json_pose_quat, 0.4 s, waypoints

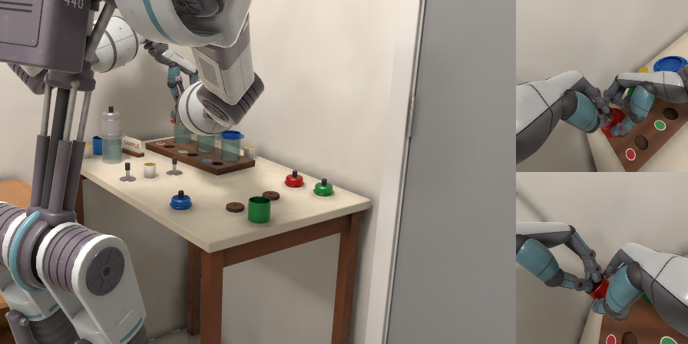R 856 432 115, 32 87 -37, 94 -35 0, 30, tips 22 22 153, 23 89 155, 9 56 79. L 852 442 156, -1 1 -100, -86 50 1, 0, tips 22 -49 153, 34 -69 154, 8 -69 154. Base. Camera -803 -813 581, 82 48 -30, 51 -86 4
{"right": {"position": [0.856, 0.432, 0.115], "rotation": [0.321, -0.680, -0.471, -0.460], "gripper": 0.030, "thumb": [0.022, 0.022, 0.153], "index": [0.023, 0.089, 0.155], "middle": [0.009, 0.056, 0.079]}, "left": {"position": [0.852, 0.442, 0.156], "rotation": [0.001, 0.498, -0.867, -0.007], "gripper": 0.000, "thumb": [0.022, -0.049, 0.153], "index": [0.034, -0.069, 0.154], "middle": [0.008, -0.069, 0.154]}, "base": [0.000, 0.000, 0.000]}

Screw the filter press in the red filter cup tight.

{"right": {"position": [0.856, 0.433, 0.113], "rotation": [0.322, -0.681, -0.472, -0.459], "gripper": 0.016, "thumb": [0.021, 0.035, 0.151], "index": [0.024, 0.075, 0.152]}, "left": {"position": [0.856, 0.443, 0.156], "rotation": [0.002, 0.249, -0.968, -0.003], "thumb": [0.023, -0.062, 0.148], "index": [0.033, -0.063, 0.152], "middle": [0.008, -0.064, 0.152]}}
